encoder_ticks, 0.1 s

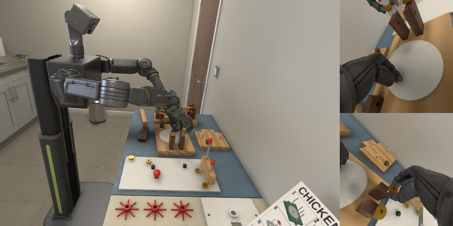R joints 102 42 -114 97 63 -51 63, 607 -174 999, 1 0 -100, 100 8 1, 19, tips 13 23 104, 20 54 106, 5 54 105, -8 36 47, -19 35 43. L joints 93 17 -122 82 70 -27 42, 579 -10 895, 1 1 -100, -75 67 0, 0, tips 11 -53 90, 16 -27 99, 6 -29 95, -10 -37 99, -23 -65 92. Torso joints 752. Base. Camera 442 -1014 1469, 9 91 -41, 99 -6 10
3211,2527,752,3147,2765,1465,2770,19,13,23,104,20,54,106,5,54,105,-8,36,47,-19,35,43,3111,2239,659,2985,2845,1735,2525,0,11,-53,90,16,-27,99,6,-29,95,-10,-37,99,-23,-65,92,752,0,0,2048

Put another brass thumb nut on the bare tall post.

3207,2523,752,3139,2765,1468,2767,4,14,32,102,19,49,104,5,50,104,-8,36,47,-18,35,43,3094,2235,655,2971,2838,1747,2525,1,9,-32,99,20,-46,107,-2,-45,104,-10,-42,102,-23,-65,92,751,0,0,2048
